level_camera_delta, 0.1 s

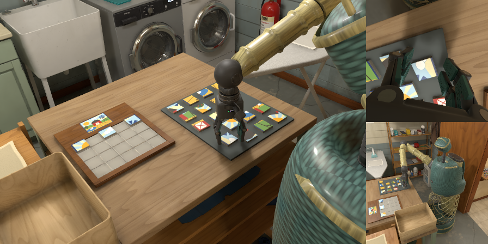R 94 744 915, 1 100 0, -100 1 -8, 62. Base. Camera 794, -5 59 80, 100 8 0

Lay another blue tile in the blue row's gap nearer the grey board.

R498500508501537500500 B500500500
